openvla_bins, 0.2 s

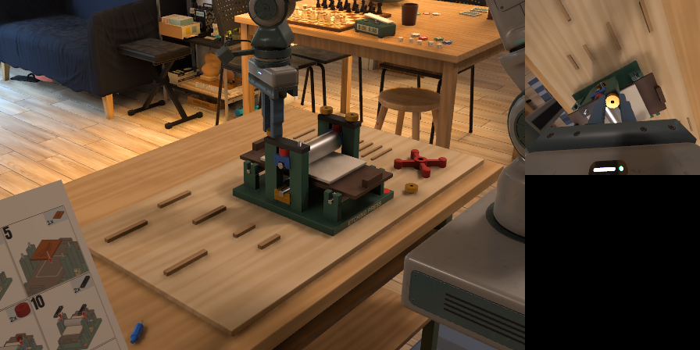R 19 -87 1224, 1 91 42, -41 -38 83, 23. Base. Camera 615, -2 -91 -42

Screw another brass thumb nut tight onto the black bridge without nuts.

128 128 128 127 130 129 0 128 128 128
